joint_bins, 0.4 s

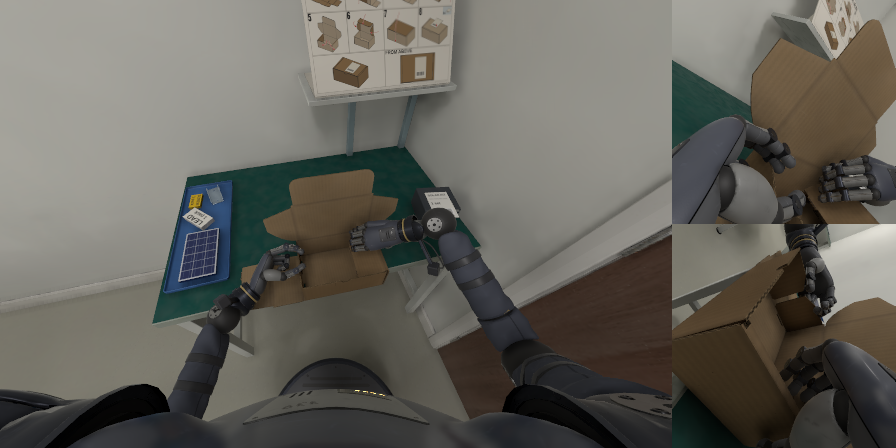R joints 16 26 -22 106 69 -72 -86, 488 -89 806, 46 24 -85, -27 95 12, 56, tips 15 8 124, 21 85 125, 4 75 125, -13 75 122, -26 88 109. L joints -21 12 -2 107 114 -37 -27, 418 97 834, 22 -97 -8, -95 -20 -24, 25, tips 18 -30 124, 24 -68 126, 8 -71 126, -10 -40 64, -21 -40 58. Torso joints 663. Base. Head 0 52. Camera 124 0 1368, 62 0 -79, 0 -100 0

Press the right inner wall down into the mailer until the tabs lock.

123 130 126 133 114 135 132 107 128 130 128 128 125 128 128 125 128 128 125 128 128 128 128 128 128 128 128 128 128 128 71 128 128 128 128 128 128 128 128 128 128 128 128 128 128 128 128 128 128 128 128 128
